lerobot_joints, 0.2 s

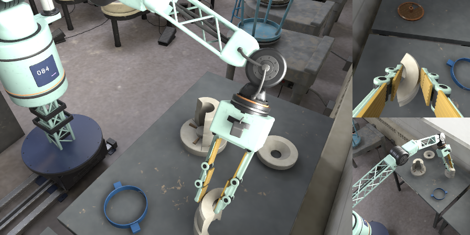R joints 0 72 37 -36 75 -79, 1119 -203 174, -1 -57 -82, -100 1 0, 42. Torso joints 166. Camera 1249 -548 808, -40 59 -70, 83 56 0
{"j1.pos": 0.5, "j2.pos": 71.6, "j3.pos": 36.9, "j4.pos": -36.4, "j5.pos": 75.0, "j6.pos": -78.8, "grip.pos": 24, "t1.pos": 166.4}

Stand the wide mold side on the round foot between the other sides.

{"j1.pos": 0.0, "j2.pos": 69.7, "j3.pos": 40.2, "j4.pos": -36.7, "j5.pos": 74.2, "j6.pos": -77.6, "grip.pos": 18, "t1.pos": 166.5}
